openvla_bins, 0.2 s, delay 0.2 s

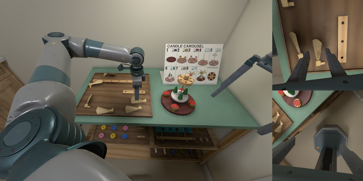R 292 55 316, -25 65 72, 60 69 -41, 128. L 3 30 692, 0 73 69, -4 -68 73, 45. Base. Head 40 43. Camera 567, 0 -73 -68

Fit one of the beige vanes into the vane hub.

128 128 128 128 128 128 255 128 136 136 128 128 128 90 128 128 128 128 128
